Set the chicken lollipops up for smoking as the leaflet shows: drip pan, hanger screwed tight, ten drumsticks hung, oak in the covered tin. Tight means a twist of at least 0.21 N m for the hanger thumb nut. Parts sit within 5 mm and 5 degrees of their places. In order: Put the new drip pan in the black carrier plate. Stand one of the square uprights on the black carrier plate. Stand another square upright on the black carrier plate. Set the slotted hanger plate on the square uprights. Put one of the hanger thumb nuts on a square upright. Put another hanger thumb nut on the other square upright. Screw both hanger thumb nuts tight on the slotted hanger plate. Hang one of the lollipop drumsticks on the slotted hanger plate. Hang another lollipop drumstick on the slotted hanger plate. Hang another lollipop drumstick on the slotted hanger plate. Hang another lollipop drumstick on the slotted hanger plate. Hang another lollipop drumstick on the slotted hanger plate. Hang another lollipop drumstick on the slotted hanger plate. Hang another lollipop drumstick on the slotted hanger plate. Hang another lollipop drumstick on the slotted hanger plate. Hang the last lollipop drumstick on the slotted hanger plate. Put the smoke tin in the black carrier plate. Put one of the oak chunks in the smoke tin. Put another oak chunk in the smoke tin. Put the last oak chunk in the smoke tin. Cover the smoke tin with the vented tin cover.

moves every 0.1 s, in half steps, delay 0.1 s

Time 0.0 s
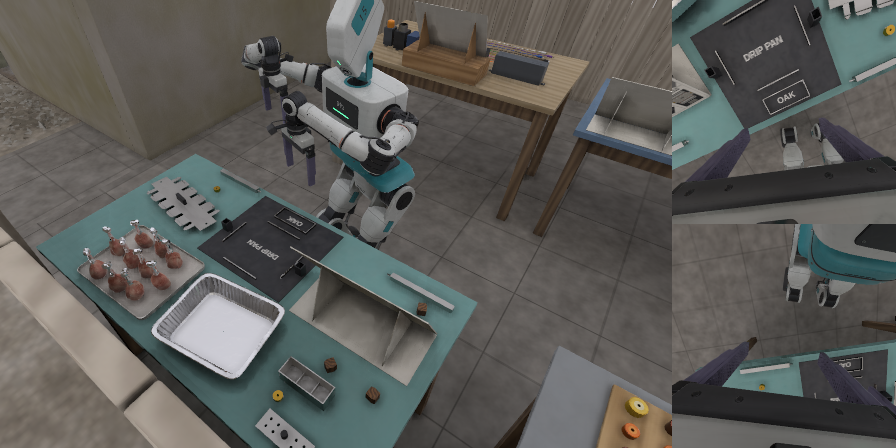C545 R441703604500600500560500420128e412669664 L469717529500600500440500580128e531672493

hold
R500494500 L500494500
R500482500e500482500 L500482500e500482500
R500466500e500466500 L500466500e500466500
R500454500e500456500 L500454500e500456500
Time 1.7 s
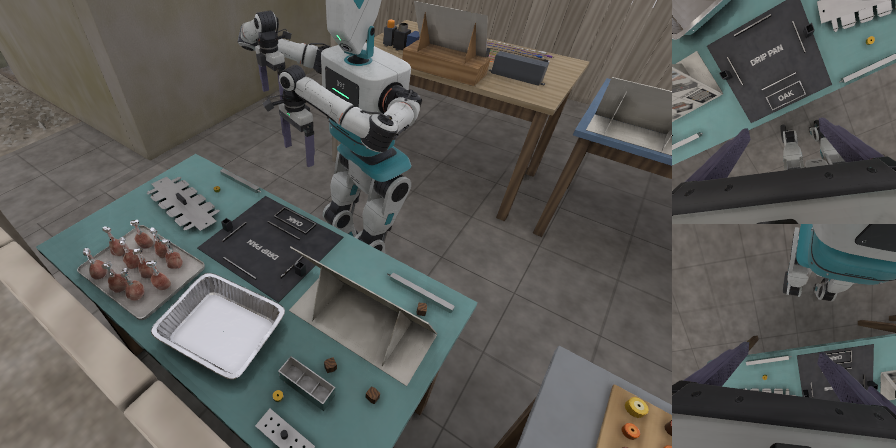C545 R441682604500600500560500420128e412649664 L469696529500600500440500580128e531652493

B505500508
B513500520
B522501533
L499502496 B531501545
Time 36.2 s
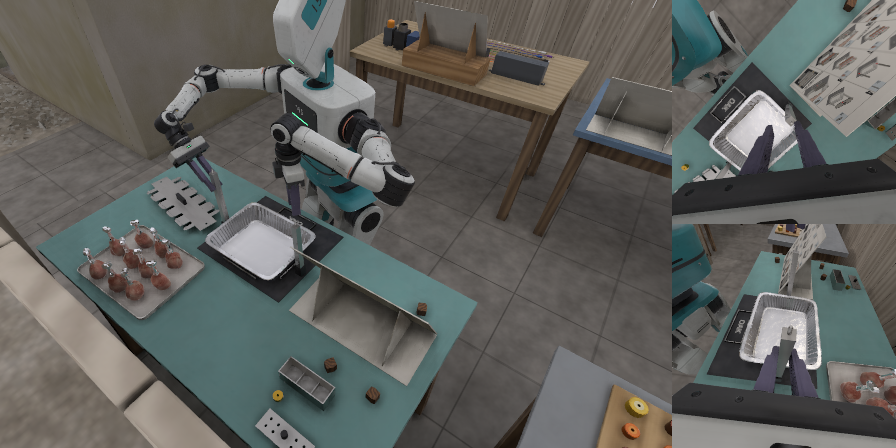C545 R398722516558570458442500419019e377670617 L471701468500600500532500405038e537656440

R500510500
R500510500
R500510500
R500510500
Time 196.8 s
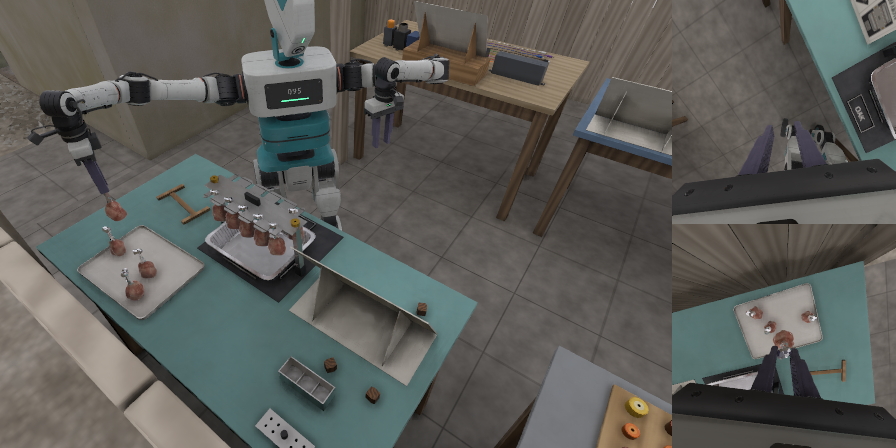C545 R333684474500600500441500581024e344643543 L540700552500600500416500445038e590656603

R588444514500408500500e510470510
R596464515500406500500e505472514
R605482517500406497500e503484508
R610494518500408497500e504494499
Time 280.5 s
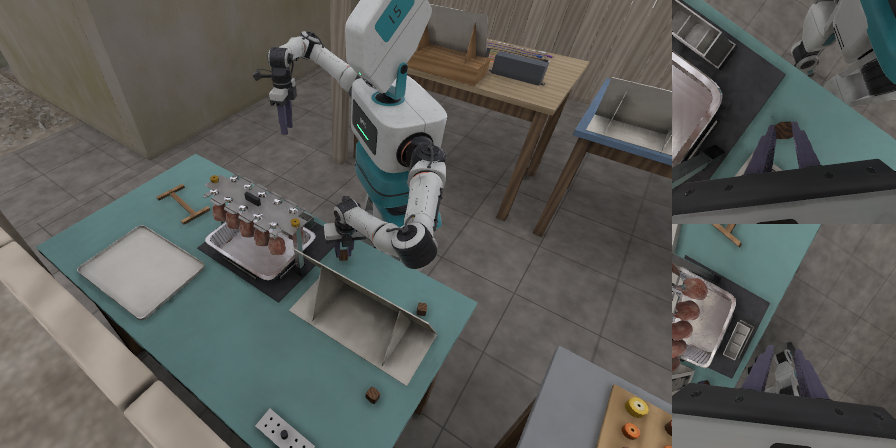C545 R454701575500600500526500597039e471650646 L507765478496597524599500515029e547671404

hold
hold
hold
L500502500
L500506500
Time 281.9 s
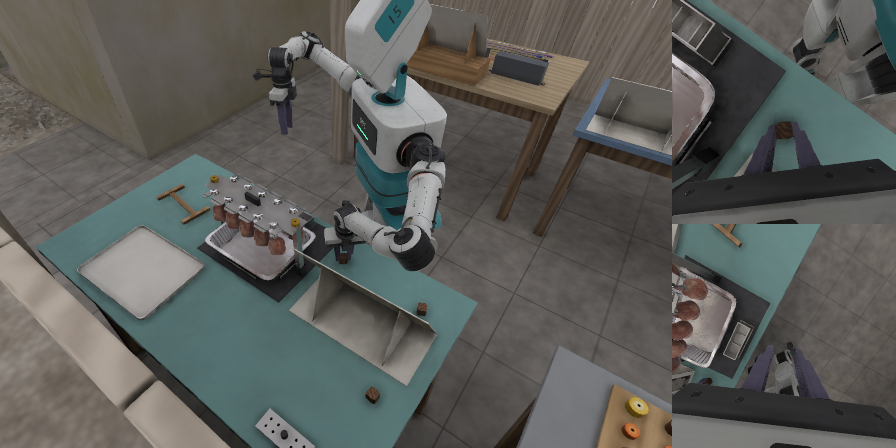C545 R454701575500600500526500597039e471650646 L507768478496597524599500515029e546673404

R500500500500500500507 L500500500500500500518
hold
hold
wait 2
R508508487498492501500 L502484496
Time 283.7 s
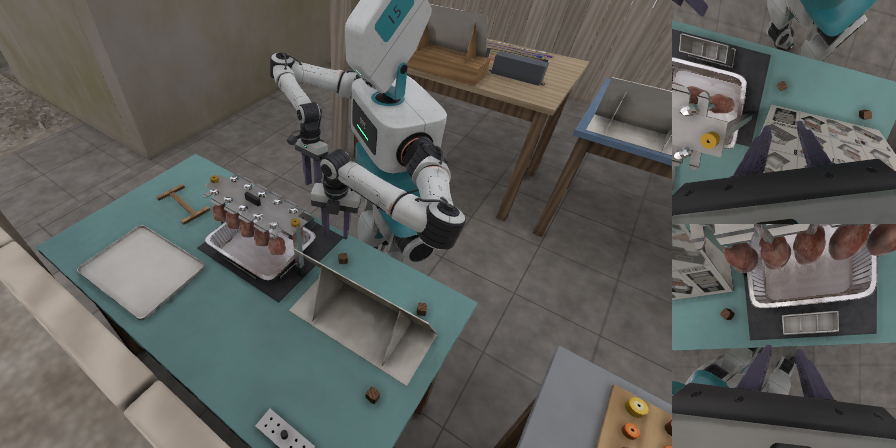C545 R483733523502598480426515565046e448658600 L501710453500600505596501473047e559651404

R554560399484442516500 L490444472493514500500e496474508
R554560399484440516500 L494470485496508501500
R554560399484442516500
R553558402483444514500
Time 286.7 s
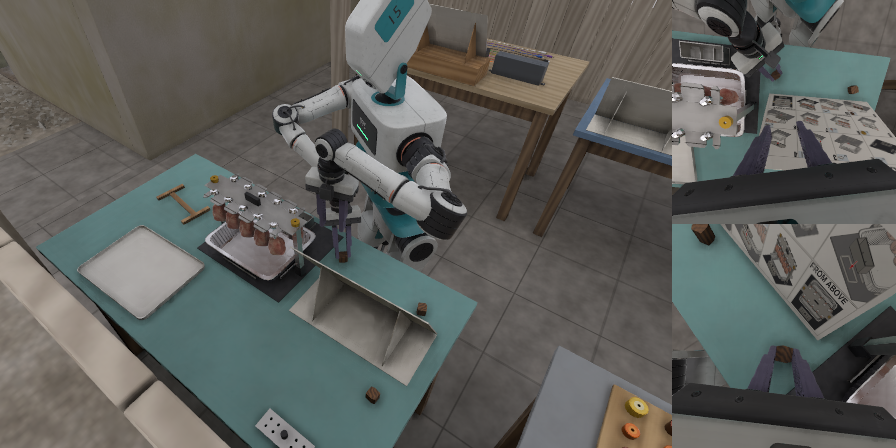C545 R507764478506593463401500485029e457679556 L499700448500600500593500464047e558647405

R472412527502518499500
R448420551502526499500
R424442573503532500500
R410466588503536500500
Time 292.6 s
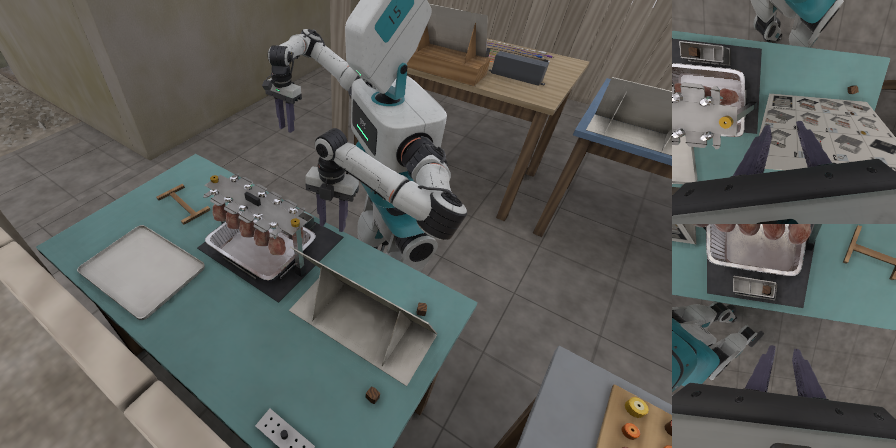C545 R454700575500600499419500558033e473648647 L499699448500600500593500464047e558647405

B500500510
B500500519
B500500527
L502500499 B500500535
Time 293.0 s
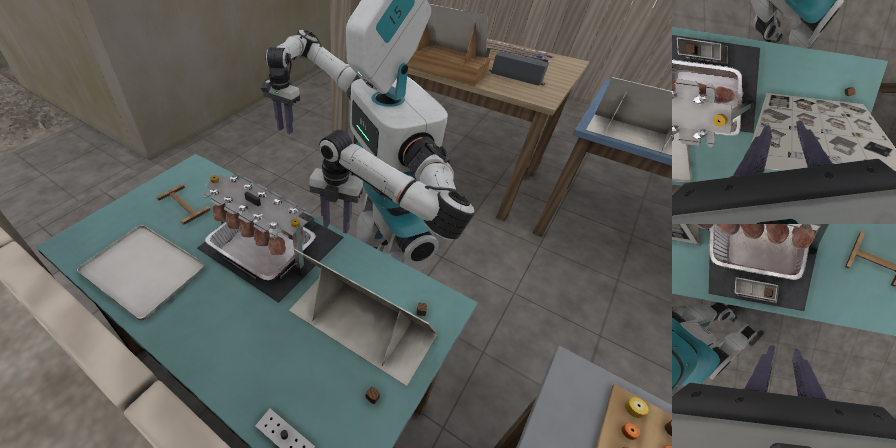C545 R453700571500600500416501555033e469648644 L503699446500600500595500468047e562647405

R499500498 B500500542
B500500549
B500500556
L502500499 B500500562
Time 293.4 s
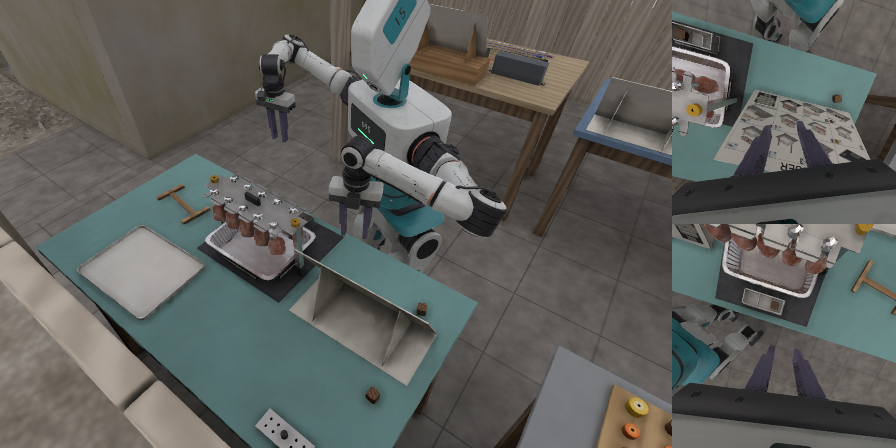C545 R449700556501600500410501543033e457648632 L516699439500600500598500481047e580648407

B500500567
R502500499 B500500571
B500500574
B500500577
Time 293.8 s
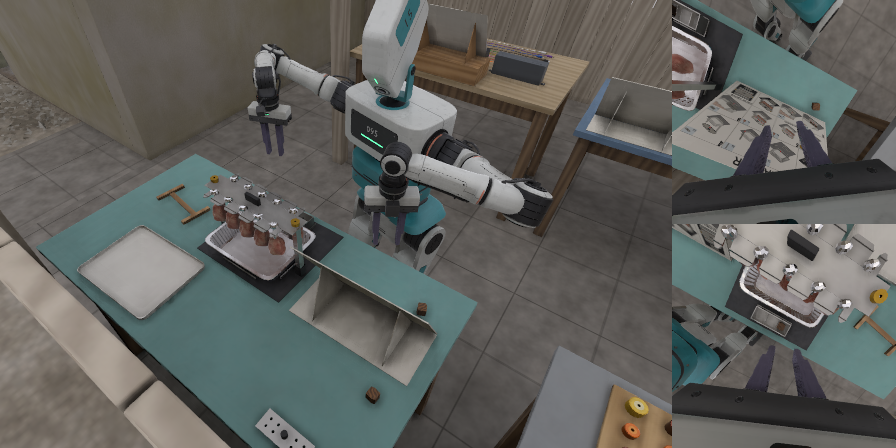C545 R449700530501600500402501520033e436648603 L542699433500600500600500505047e614648417

B500500580
B500500581
B500500581
B500500580
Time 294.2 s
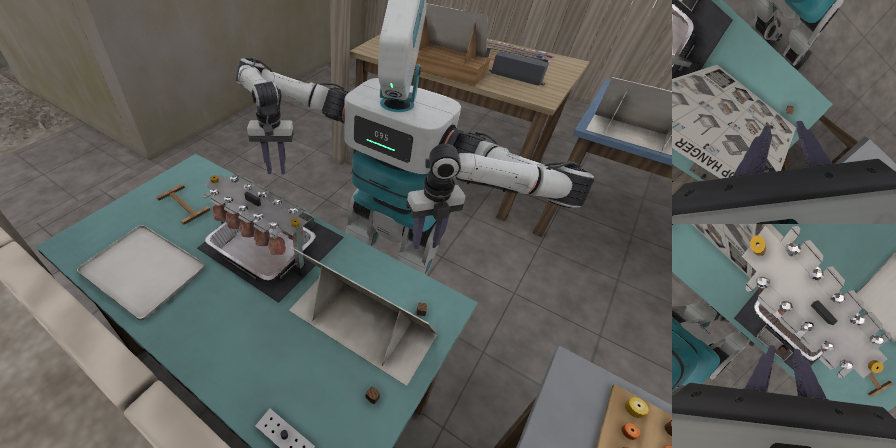C545 R454700504501600500400501495033e425648571 L569699432500600500596500529047e642648435

B500500579
B500500577
B500500574
B500500569
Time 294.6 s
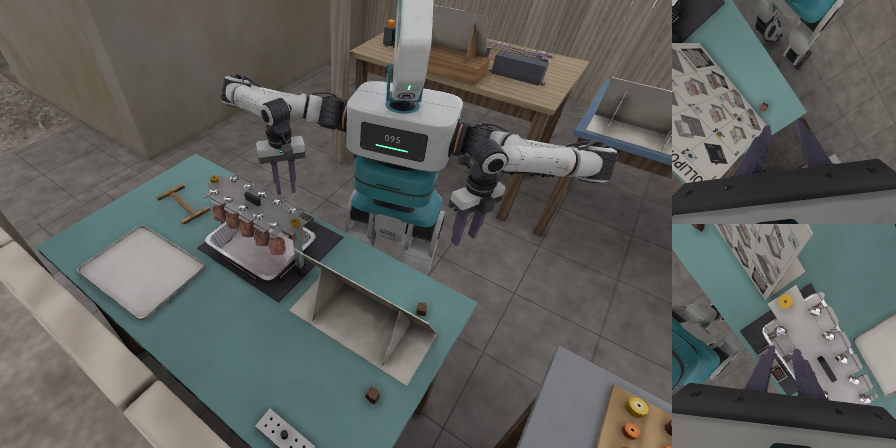C545 R466700481500600500404501472033e421648539 L594700438500600500586500551047e665648458

B500500564
B500500559
B500500553
B500500546
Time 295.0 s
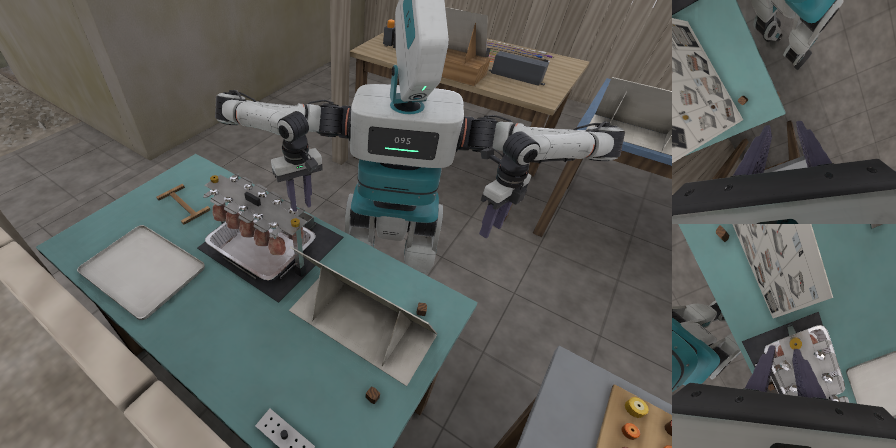C545 R477700467500600500410501456033e423648519 L610699446500600500576500565047e675648475

B500500539
B500500531
R498500501 L499500498 B500500523
B500500515
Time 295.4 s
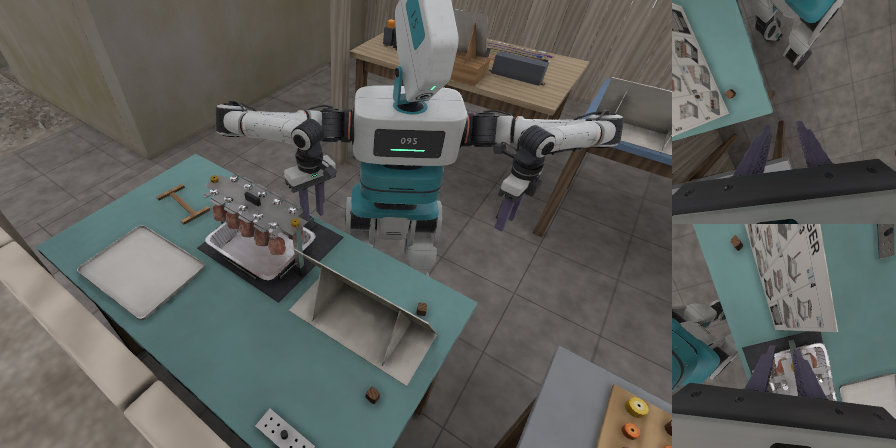C545 R486700458500600500416500446033e426648503 L620699452500600500569500573047e683648490

L497500500 B500500507
hold
hold
hold
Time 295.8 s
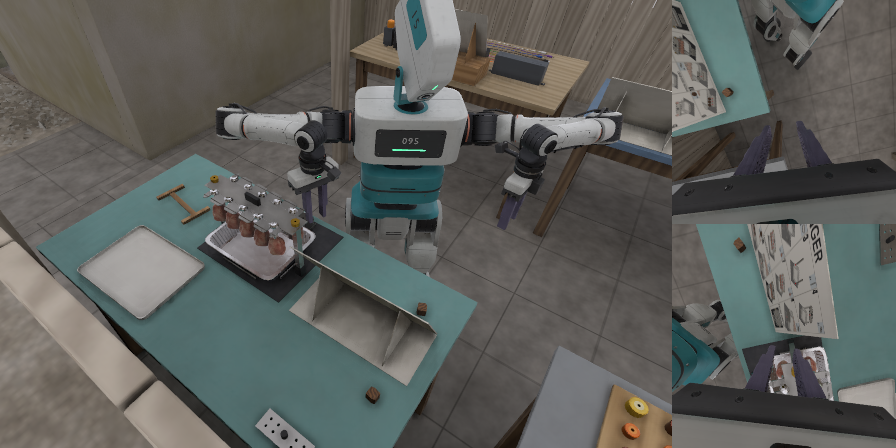C545 R487700457500600500417501445033e427648500 L622699453500600500567500574047e684647493

hold
L485516493500496500500
L467536484500490500500
L446560472500482500500
L429580462500478500500
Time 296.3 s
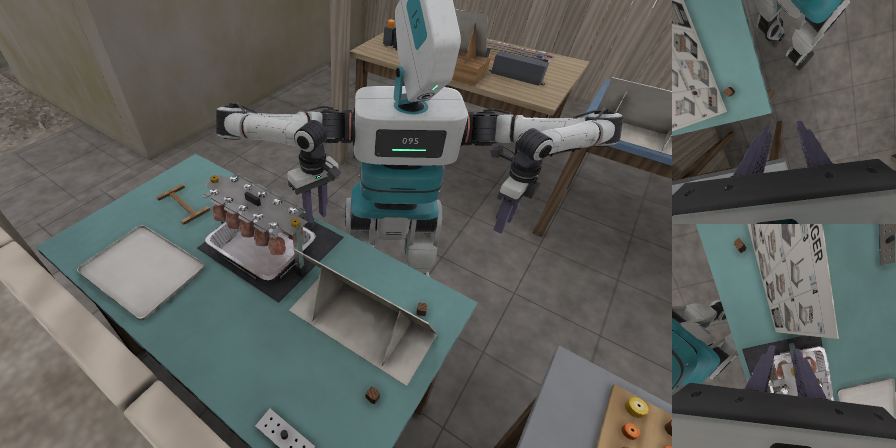C545 R487699457500600500417500445033e427648500 L618703452500600500565500576047e682647490

L420590459500474500500
L417592458498474501500
L416592457498474501500e430514425
L416592457500472503500e419520427
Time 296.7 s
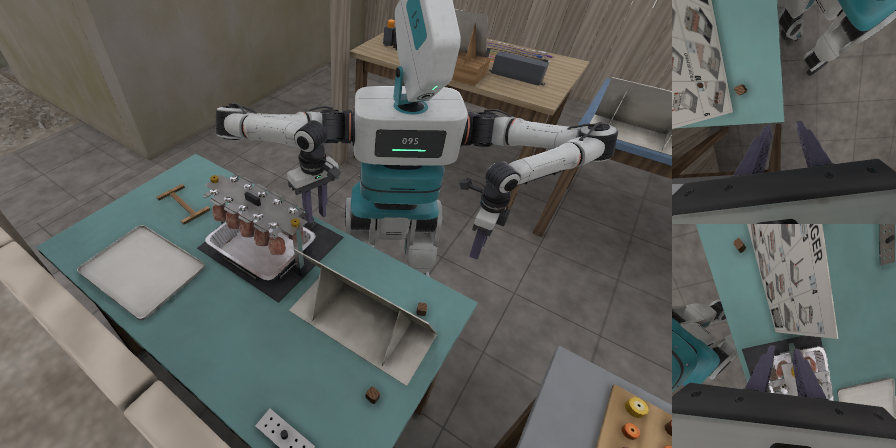C545 R487700457500600500417500445033e427648500 L599725442501600501547499588047e665649469

L416594457498472501500
L416594457497474502500
L417590458497474502500
L422584459497474502500
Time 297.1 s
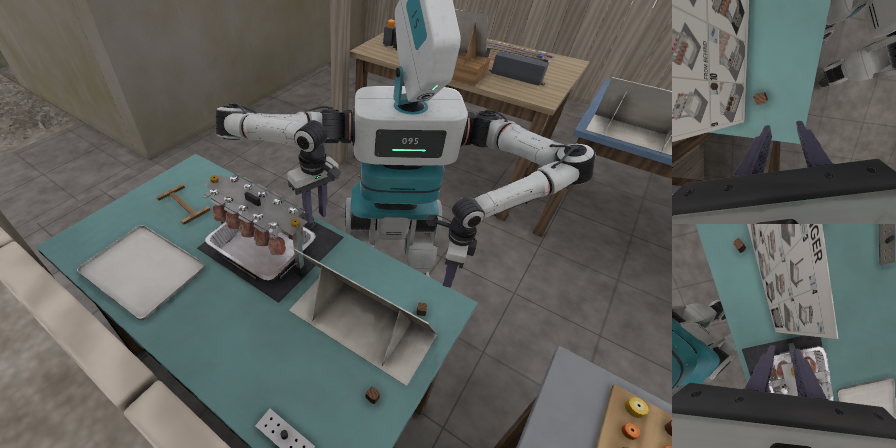C545 R487700457500600500417500445033e427648500 L583743434501600501531499595047e651655458

L438566468498480501500
L458546478498488501500
L479522488497494502500
hold
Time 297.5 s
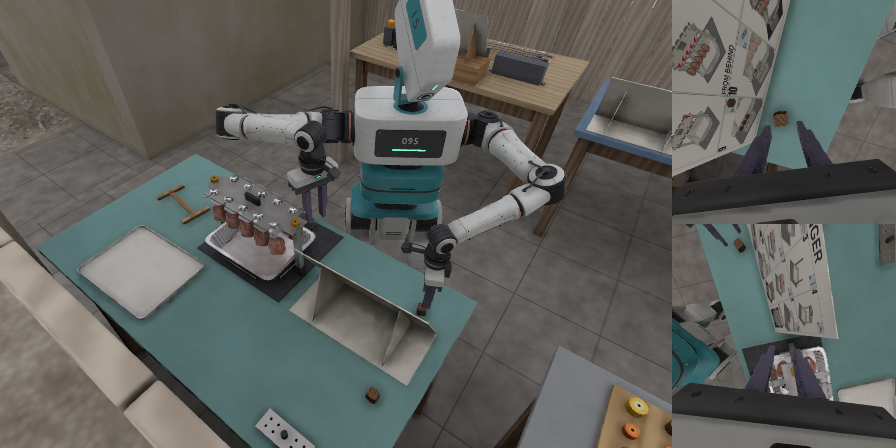C545 R487700457500600500417500445033e427648500 L569758427501600501517499599047e635664451

L500500497
hold
L500500500
hold
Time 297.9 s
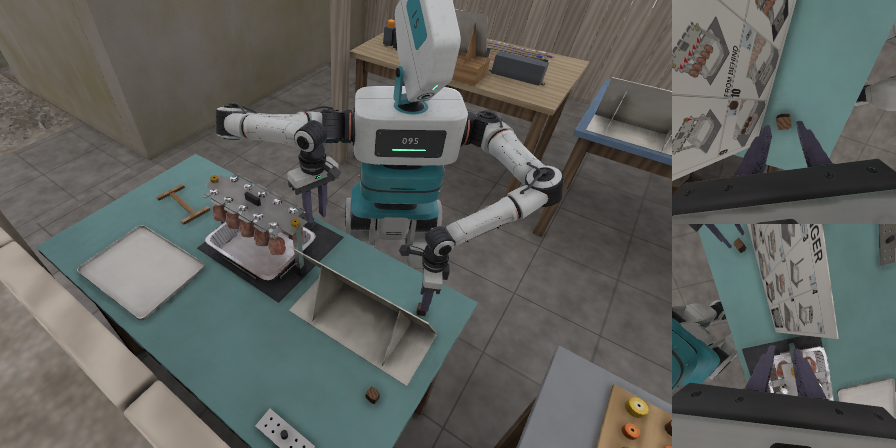C545 R487700457500600500417500445033e427648500 L569758427500600500516500599047e635665451

hold
hold
L499520498
L497542500500498500500
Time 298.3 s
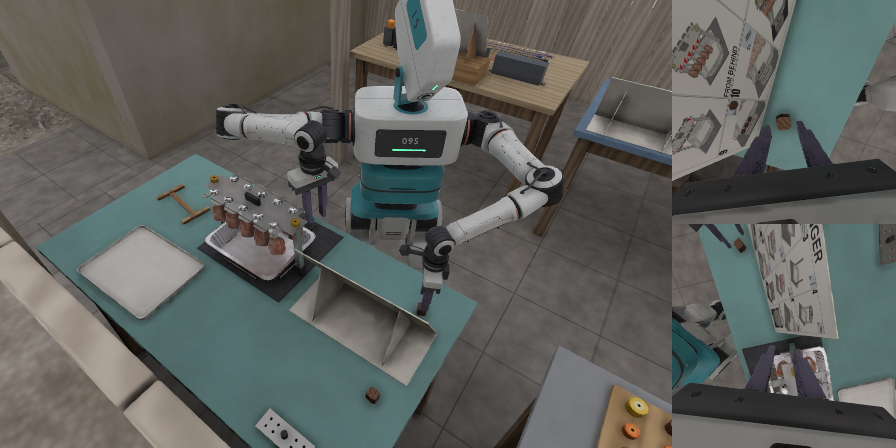C545 R487700457500600500417501445033e427648500 L569759427500600500516500599047e635665451

L497548502
L498540501
L500524500
hold
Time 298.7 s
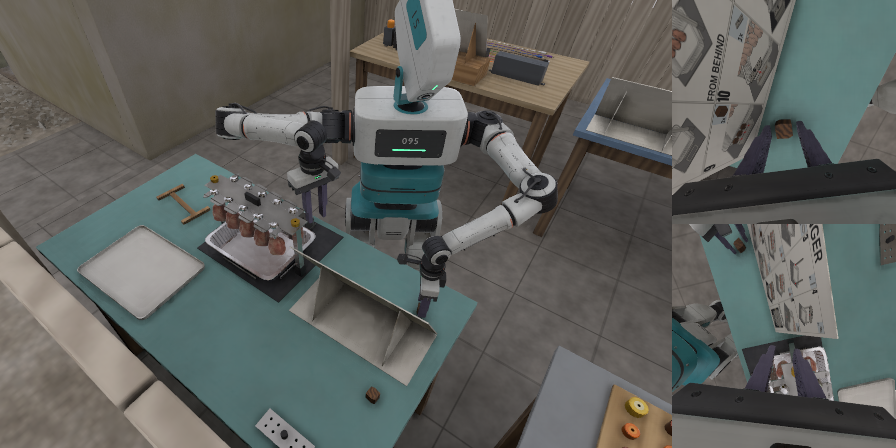C545 R487700457500600500417501445033e427648500 L568768427500600500515500599047e633670450

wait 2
L500500500500500500460
L500500500500500500460
L500500500500500500460
hold
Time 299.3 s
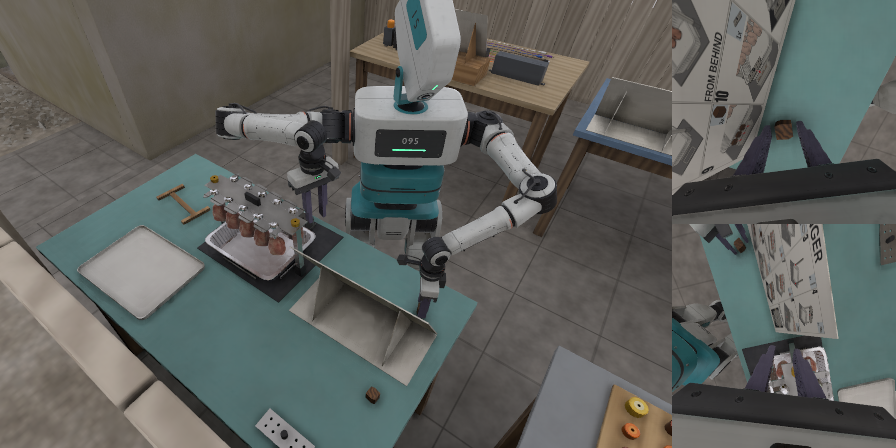C545 R487700457500600500417501445033e427648500 L568768427500600500515500599044e633670450

L500500500500500500467
hold
L500486500500502500500
L501462502500506500500
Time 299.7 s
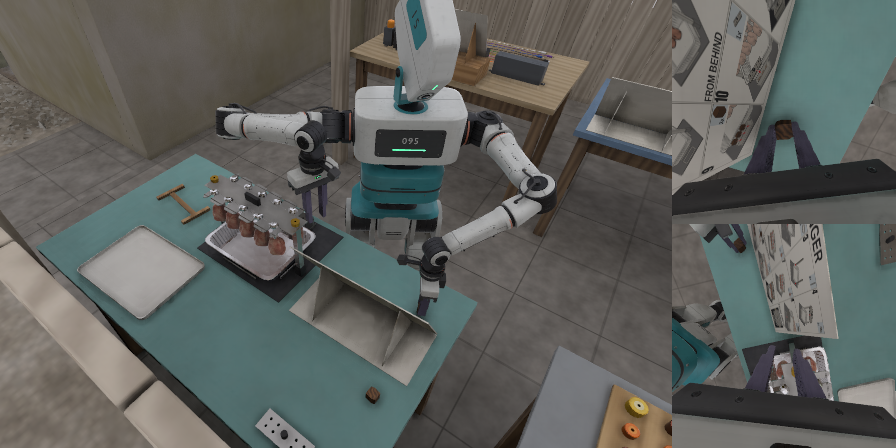C545 R487700457500600500417501445033e427648500 L568767427500600500515500599029e633670450

L501430502500524500500e510456503
L500396500502552499500
L500374503502576499500
L501368504502590499500
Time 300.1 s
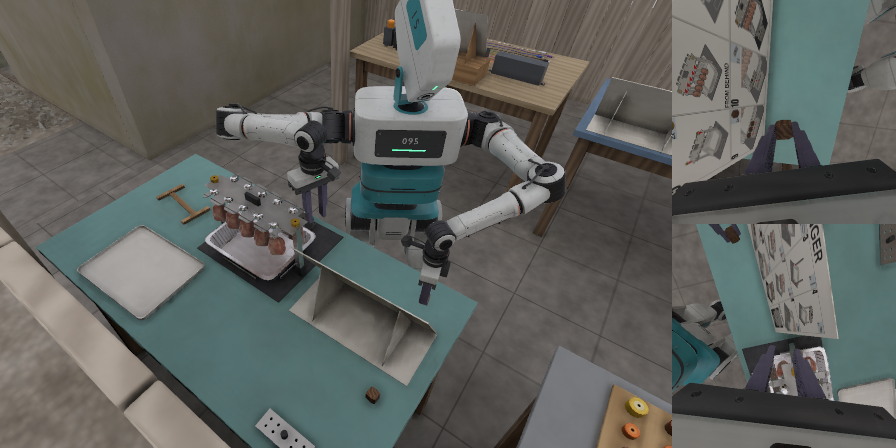C545 R487700457500600500417501445033e427648500 L568750427500600500542500591029e635662451

L501368504502596499500
L501370504502596499500
L502376506500596500500
L502382510500598500500
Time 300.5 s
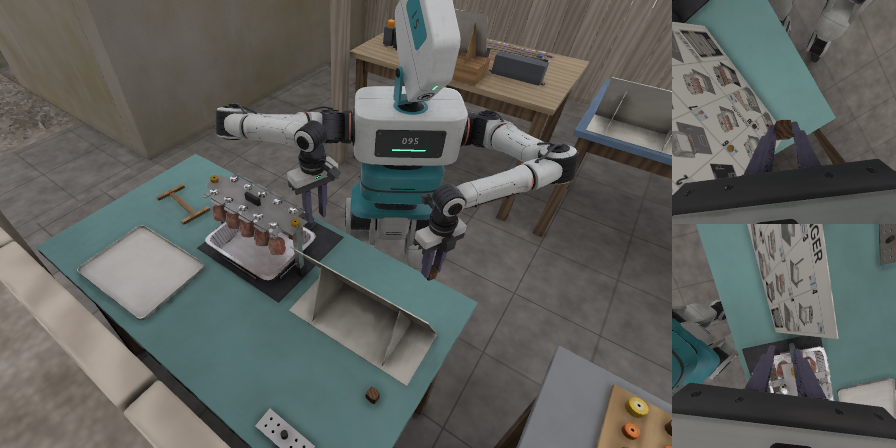C545 R487700457500600500417501445033e427648500 L569721428500600500592500540029e638650454

L502396520502596499500
L503416532502594499500
L505444538500582500500
L505474535500560500500e510488508
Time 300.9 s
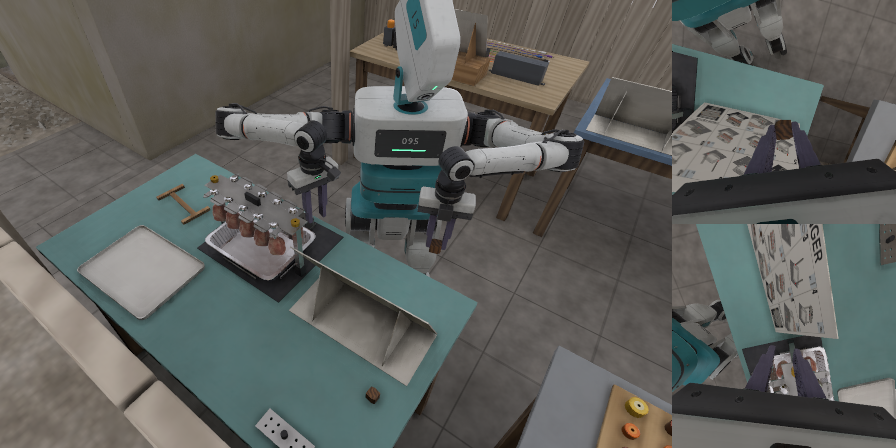C545 R487700457500600500417501445033e427648500 L569699435500600500593500463029e640642457

L503494525502536499500
L501500512
hold
L500500500500500500500
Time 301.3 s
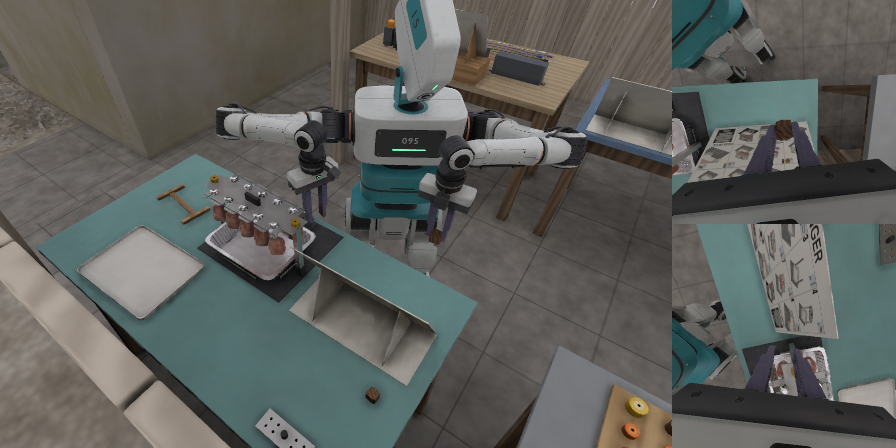C545 R487700457500600500417501445033e427648500 L570698438500600500586500449029e641641458

hold
B500500498
B500500493
B500500487
B500500480
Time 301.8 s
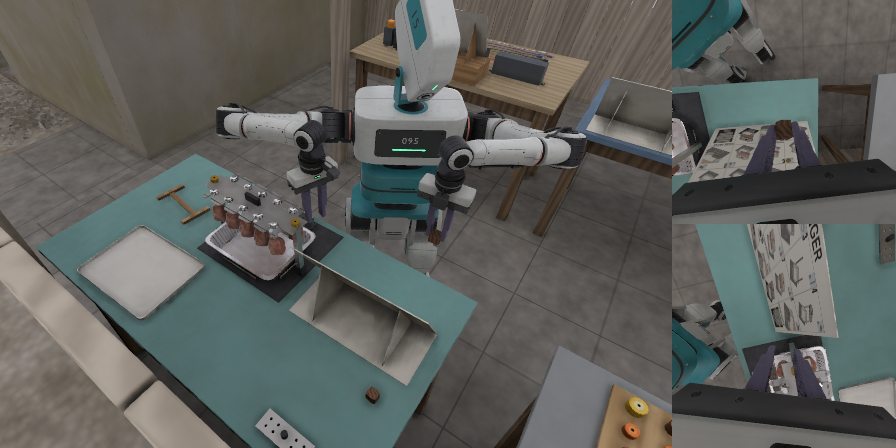C545 R486700458500600500416500446033e427648501 L569698438500600500585500448029e640641457

R498500501 B499500472
L497500500 B499500465
B499500459
B499500453
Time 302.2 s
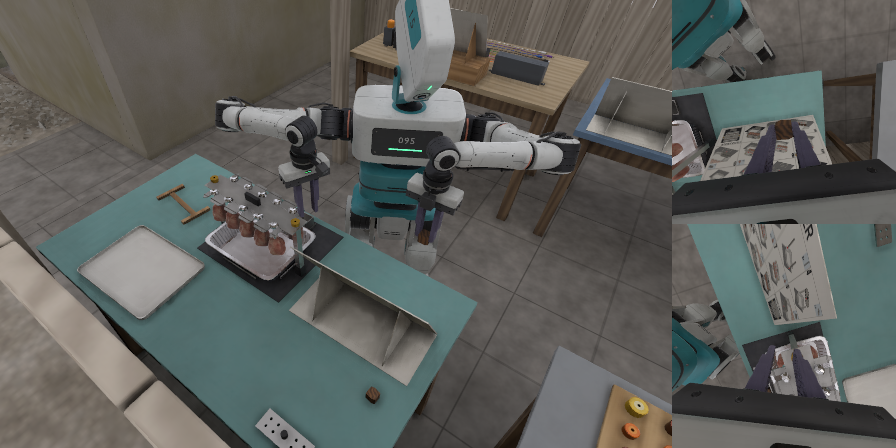C545 R479700465500600500411500454033e423648516 L559698437500600500580500440029e630641448

B499500448
B499500443
B499500437
R498500501 B499500432
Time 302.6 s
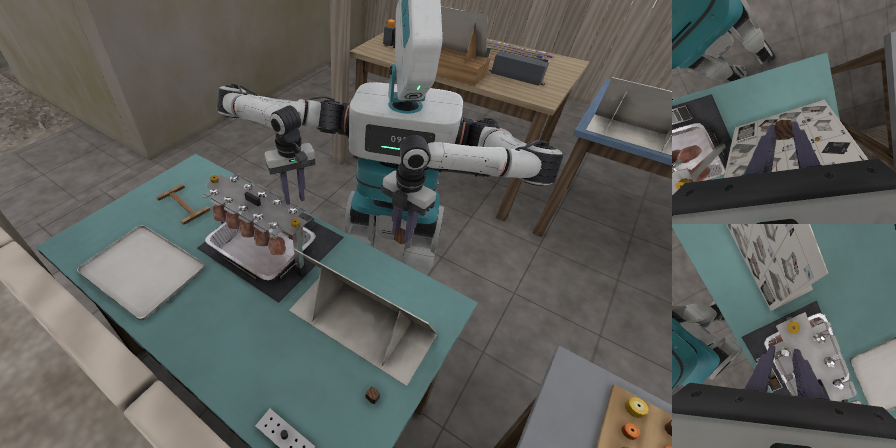C545 R469700477500600500406500467033e421648534 L544698438501600500571500429029e618641440

L498500501 B499500429
B499500426
B499500423
B499500420
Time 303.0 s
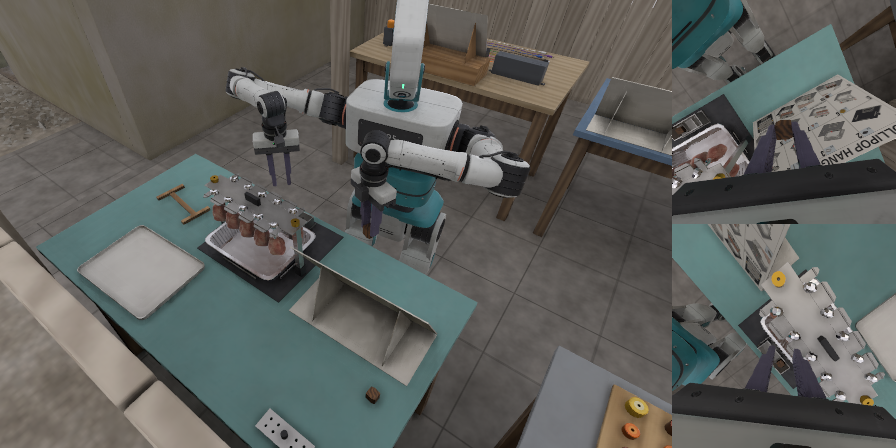C545 R457700499501600500401501488033e423648564 L522698444501600500554500416029e595641430

B499500419
B498500418
B498501417
R501500502 L501500502500502503500 B499501417
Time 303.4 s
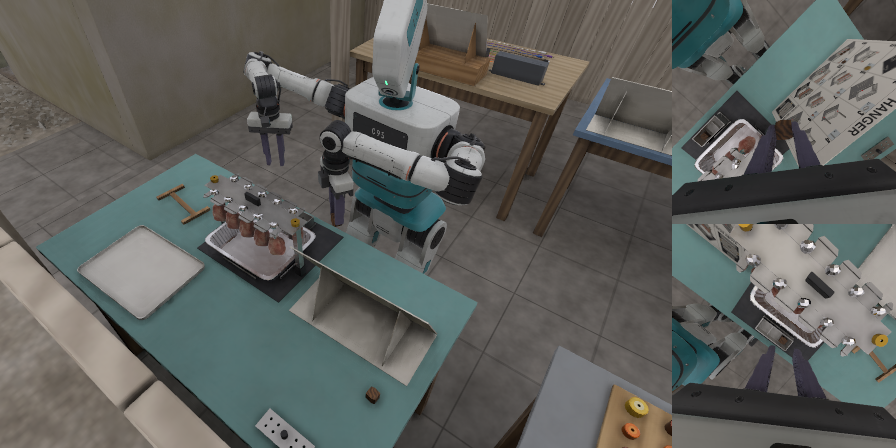C545 R450700525501600500401501513033e433648597 L499698456501600500531500405029e566641424

B499500418
L499500498500500500500 B499500420
B499500422
B499500424
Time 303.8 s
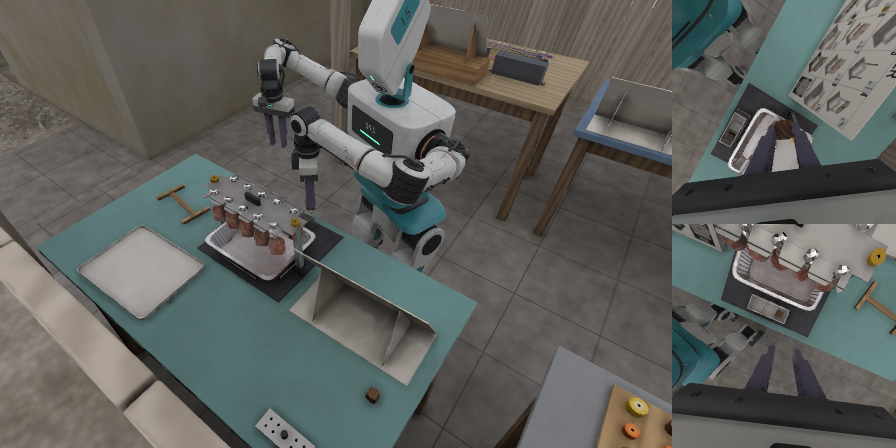C545 R450700553500600500407501538033e451648627 L480698474500600500506500400029e537641426

B498500428
B498500432
B499500436
B500500440
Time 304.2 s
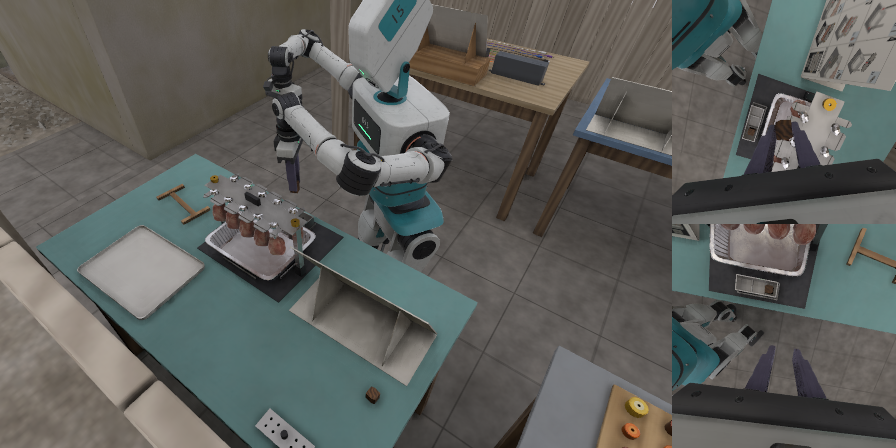C545 R456700577500600499418501557033e474648648 L468698493500600500483500401029e512641434

R499500498 B499500445
L502500499 B499500451
B499500457
B500500463
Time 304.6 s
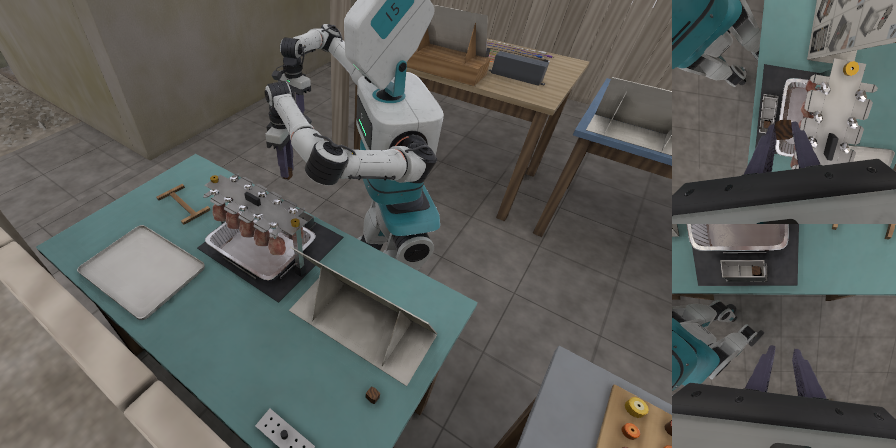C545 R463700594500600499429501571033e493648661 L461698509500600499467499406029e495641443

R499500498 L499500498 B500500470
B500500477
B499500484
R499500498 L500500497 B499500491
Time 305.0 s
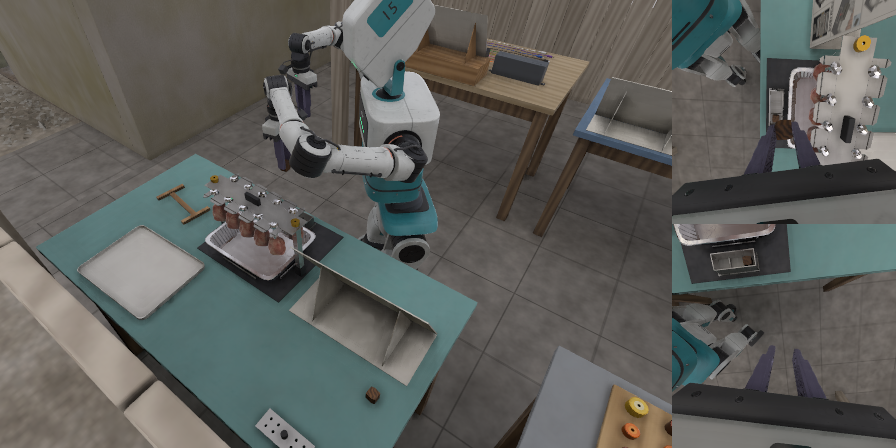C545 R469700603500600499436501577033e505648667 L458698519500600500458500409029e486641450

hold
hold
hold
hold
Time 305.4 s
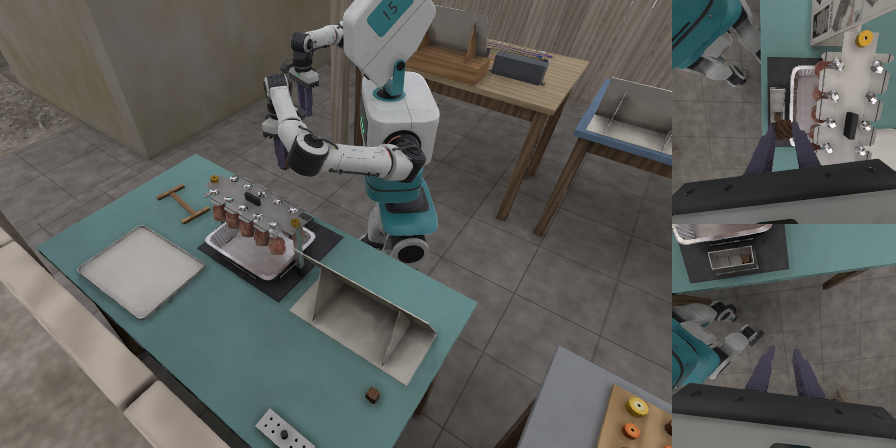C545 R470700604500600500438501578033e507648668 L458698520500600500456500410029e485641450

L504518499500518500500
L510542500500538500500
L513570501500560500500
L517588500500580500500
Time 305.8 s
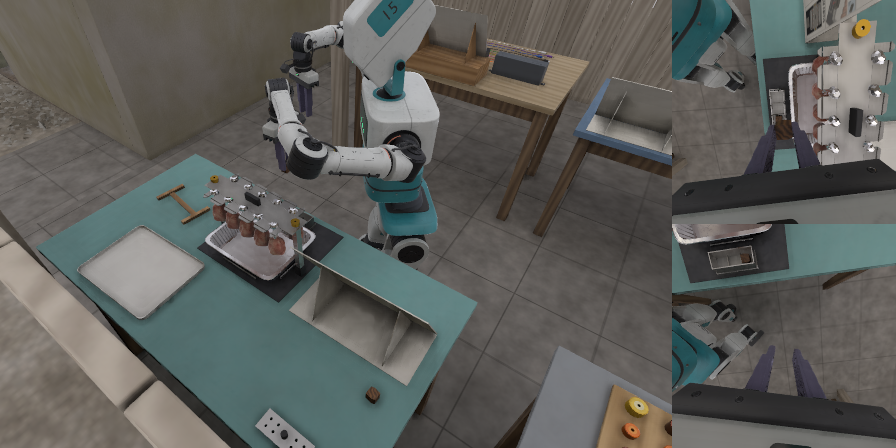C545 R470700604500600500438501578033e507648668 L459702520500600500444500417029e484644450

L520600501500590500500
L522604499500594500500
L522604499500596500500e494556492
L520604501502596499500e497552492
